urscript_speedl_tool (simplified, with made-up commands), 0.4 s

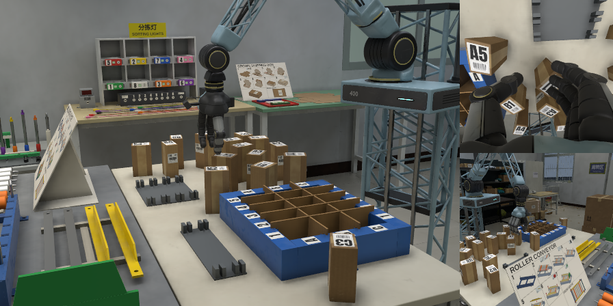R -55 362 1546, -2 100 6, -27 -6 96, 51, tips 0 -39 176, 30 36 178, 0 36 178, -30 37 178. Camera 548, 0 25 97, 100 2 0

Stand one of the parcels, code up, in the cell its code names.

speedl(in_tool([0.144, 0.241, -0.004, 0.04, -0.01, 0.07]), a=5)
rq_move(168)
set_thumb([0.000, 0.000, 0.000])
set_index([0.000, 0.000, 0.000])
set_middle([0.000, 0.000, 0.000])
set_ring([0.000, 0.000, 0.000])
